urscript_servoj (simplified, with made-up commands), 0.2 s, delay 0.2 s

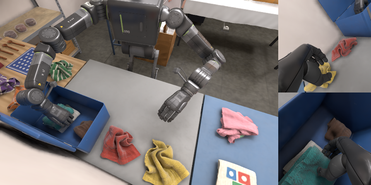R joints 90 25 -102 40 -65 73 107, 616 -255 837, -4 -33 -94, 12 93 -33, 40, tips 14 18 124, 21 73 125, 4 74 125, -12 72 121, -28 72 109. L joints 28 57 -15 112 -108 54 172, 512 265 943, 30 -22 -93, -76 53 -37, 30, tips 15 -24 124, 21 -70 125, 4 -69 125, -12 -70 122, -27 -71 110. Torso joints 262. Base. Camera 785 213 1514, -53 -14 -84, -24 97 0
right: servoj([1.5649, 0.4401, -1.7726, 0.6964, -1.1353, 1.2706, 1.8723])
right: rq_move(148)
right: set_thumb([0.014, 0.018, 0.124])
right: set_index([0.021, 0.073, 0.125])
right: set_middle([0.004, 0.074, 0.125])
right: set_ring([-0.012, 0.072, 0.121])
right: set_little([-0.028, 0.072, 0.109])
left: servoj([0.4907, 0.9883, -0.2572, 1.9535, -1.8763, 0.9340, 3.0064])
left: rq_move(174)
left: set_thumb([0.015, -0.024, 0.124])
left: set_index([0.021, -0.070, 0.125])
left: set_middle([0.004, -0.069, 0.125])
left: set_ring([-0.012, -0.070, 0.122])
left: set_little([-0.027, -0.071, 0.110])
set_torso([0.262])
set_base([0.000, 0.000, 0.0000])

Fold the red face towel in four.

right: servoj([1.5268, 0.4774, -1.6925, 0.6820, -1.0514, 1.2643, 1.7894])
right: rq_move(116)
right: set_thumb([0.015, 0.013, 0.125])
right: set_index([0.021, 0.080, 0.126])
right: set_middle([0.004, 0.080, 0.125])
right: set_ring([-0.012, 0.080, 0.122])
right: set_little([-0.027, 0.083, 0.109])
left: set_index([0.021, -0.069, 0.125])
left: set_little([-0.027, -0.072, 0.109])
set_base([0.000, 0.000, -0.0001])
